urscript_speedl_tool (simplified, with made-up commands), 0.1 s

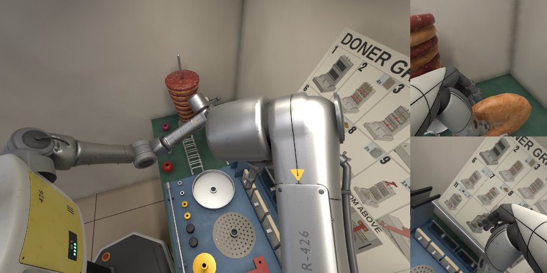R 126 389 233, 0 100 0, 88 0 47, 104, tips 9 -10 133, 25 112 135, 7 113 135, -11 113 131. L 18 727 810, 43 89 13, 28 0 -96, 33, tips 15 -26 134, 25 -75 136, 7 -76 136, -11 -76 131. Base. Camera 899, -3 75 66, 100 4 0

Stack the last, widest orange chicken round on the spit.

right: speedl(in_tool([0.000, 0.000, 0.000, 0.00, 0.00, 0.00]), a=5)
right: rq_move(0)
right: set_thumb([0.000, 0.000, 0.000])
right: set_index([0.000, 0.000, 0.000])
right: set_middle([0.000, 0.000, 0.000])
right: set_ring([0.000, 0.000, 0.000])
left: speedl(in_tool([0.000, 0.000, 0.000, 0.00, 0.00, 0.00]), a=5)
left: rq_move(175)
left: set_thumb([0.000, 0.000, 0.000])
left: set_index([0.000, 0.000, 0.000])
left: set_middle([0.000, 0.000, 0.000])
left: set_ring([0.000, 0.000, 0.000])
set_base([0.000, 0.000, 0.00])
